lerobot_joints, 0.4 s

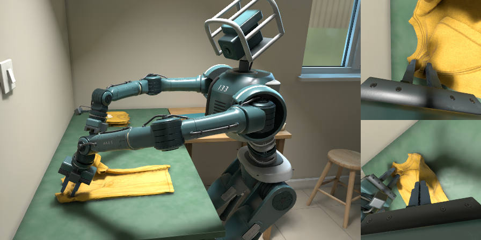R joints 86 16 -87 67 85 -69 61, 611 -22 118, 25 27 -93, -14 -94 -31, 2. L joints 88 19 -110 59 88 -45 -52, 671 119 28, 43 -16 -89, -89 9 -44, 26. Torso joints 314. Base. Camera 436 1079 616, -15 -93 -33, -99 15 3
{"right_j1.pos": 86.5, "right_j2.pos": 16.1, "right_j3.pos": -87.1, "right_j4.pos": 66.7, "right_j5.pos": 84.8, "right_j6.pos": -69.2, "right_j7.pos": 61.1, "right_grip.pos": 2, "left_j1.pos": 87.6, "left_j2.pos": 19.5, "left_j3.pos": -110.4, "left_j4.pos": 59.4, "left_j5.pos": 87.6, "left_j6.pos": -45.4, "left_j7.pos": -52.0, "left_grip.pos": 23, "t1.pos": 314.0, "forward.pos": 0.0, "left.pos": 0.0, "turn_left.pos": 0.0}

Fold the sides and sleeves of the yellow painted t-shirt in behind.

{"right_j1.pos": 86.5, "right_j2.pos": 16.1, "right_j3.pos": -87.1, "right_j4.pos": 66.7, "right_j5.pos": 84.7, "right_j6.pos": -69.2, "right_j7.pos": 61.1, "right_grip.pos": 3, "left_j1.pos": 90.1, "left_j2.pos": 23.0, "left_j3.pos": -108.1, "left_j4.pos": 63.1, "left_j5.pos": 90.3, "left_j6.pos": -49.1, "left_j7.pos": -53.2, "left_grip.pos": 28, "t1.pos": 314.0, "forward.pos": -0.2, "left.pos": 0.1, "turn_left.pos": 0.0}
